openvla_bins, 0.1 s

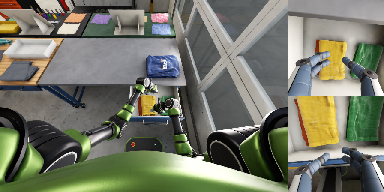R 113 135 879, -1 38 93, 100 0 0, 29, tips 0 -24 145, 12 23 147, -12 23 147. L 62 -30 936, 0 30 95, 100 1 0, 30, tips 0 24 145, 12 -23 147, -12 -23 147. Base. Head 0 62. Camera 1649, 0 -47 -88

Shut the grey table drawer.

128 134 124 131 128 128 61 128 128 128 128 128 128 128 128 128 118 127 123 130 128 128 60 128 128 128 128 128 128 128 128 128 128 128 128 128 128
